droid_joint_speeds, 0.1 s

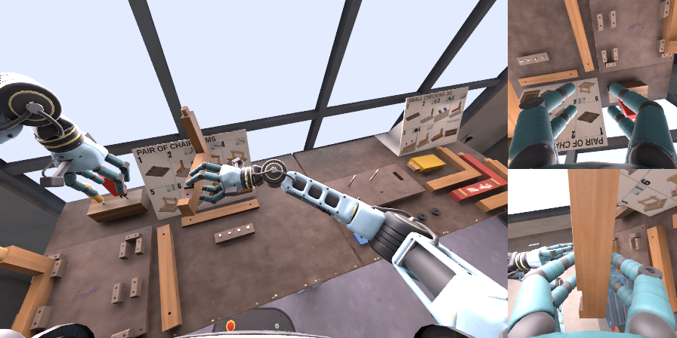R joints 46 20 -66 92 -67 35 -57, 434 165 292, -3 98 -17, -14 -18 -97, 38, tips 19 -26 130, 19 28 131, -19 27 131, -19 -27 131. L joints 110 82 -99 117 -83 99 131, 397 359 343, -1 0 -100, -12 99 0, 46, tips 19 31 131, 19 -31 131, -19 -31 131, -19 31 131. Torso joints 809. Base. Head 0 49. Camera 132 3 707, 66 0 -75, 0 -100 0

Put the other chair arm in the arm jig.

[-0.12, -0.36, 0.24, -0.37, 0.16, 0.11, -0.64, 0.80, 0.001, -0.004, 0.010, 0.000, 0.000, 0.000, 0.000, 0.000, 0.000, 0.000, 0.000, 0.000, 0.12, -1.07, -0.02, -0.84, 0.25, -0.03, 0.17, 0.58, 0.000, 0.000, 0.000, 0.000, 0.000, 0.000, 0.000, 0.000, 0.000, 0.000, 0.000, 0.000, -0.003, 0.000, 0.000, 0.00, 0.00, 0.00]
